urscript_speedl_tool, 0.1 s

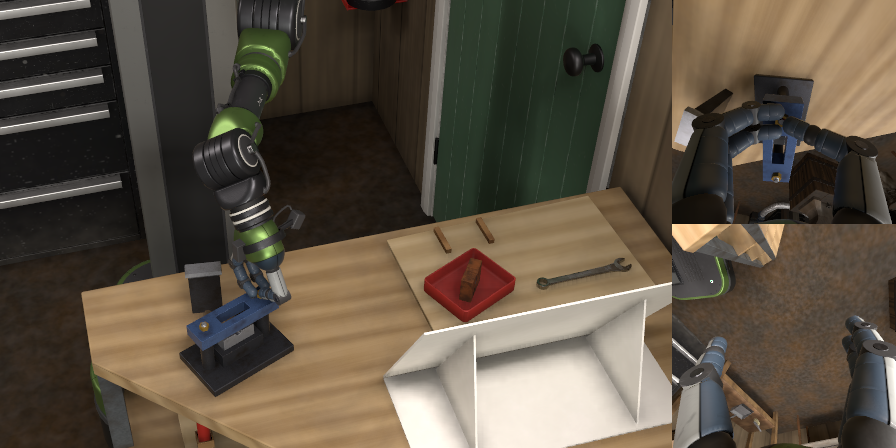R -561 1101 1057, 0 100 0, -8 0 -100, 126, tips 0 -75 146, 12 74 147, -12 74 147. L -111 1185 1137, -1 100 0, 62 1 -78, 0, tips 0 8 126, 12 -8 131, -12 -9 131. Base. Camera 1285, 0 67 74, 100 0 0

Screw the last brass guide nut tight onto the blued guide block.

speedl(in_tool([0.000, 0.000, 0.000, 0.00, 0.00, 0.00]), a=5) # right
rq_move(0) # right
set_thumb([0.000, 0.000, 0.000]) # right
set_index([0.000, 0.000, 0.000]) # right
set_middle([0.000, 0.000, 0.000]) # right
speedl(in_tool([-0.002, 0.002, -0.009, 0.00, 0.02, 1.34]), a=5) # left
rq_move(255) # left
set_thumb([0.000, 0.011, 0.010]) # left
set_index([0.000, -0.018, 0.020]) # left
set_middle([0.000, -0.018, 0.012]) # left
set_base([0.000, 0.000, 0.00])
